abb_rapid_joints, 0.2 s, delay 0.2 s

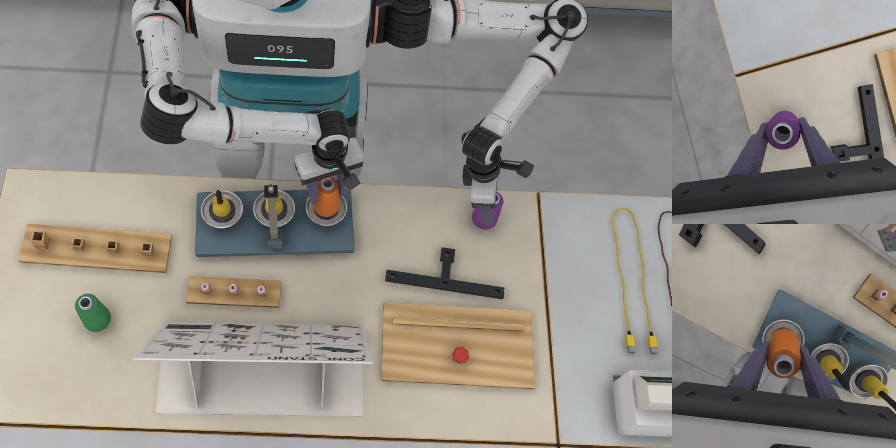R joints 106 -9 -107 100 -76 69 -100, 296 102 118, 0 0 -100, 39 -92 0, 51. L joints 108 98 -126 132 -117 85 -60, 284 462 64, 3 25 -97, 99 -12 0, 52. Torso joints 356. Base. Camera 1084 93 1677, -42 2 -91, -4 100 4
T_ROB_R: MoveAbsJ [106.4,-8.7,-106.9,99.8,-76.2,68.8,-99.6], vmax, fine, tool0;
T_ROB_R: g_MoveTo 51.4;
T_ROB_L: MoveAbsJ [107.6,98.3,-125.7,131.5,-117.3,85.5,-59.5], vmax, fine, tool0;
T_ROB_L: g_MoveTo 51.7;
Set_torso [355.9];
Set_base [0.0,0.0,0.0];

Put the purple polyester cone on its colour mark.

T_ROB_R: MoveAbsJ [106.4,-9.1,-107.9,99.6,-76.2,67.8,-99.7], vmax, fine, tool0;
T_ROB_R: g_MoveTo 68.4;
T_ROB_L: MoveAbsJ [107.6,98.3,-125.8,131.5,-117.3,85.4,-59.4], vmax, fine, tool0;
T_ROB_L: g_MoveTo 41.9;
Set_base [-0.1,0.0,0.0];
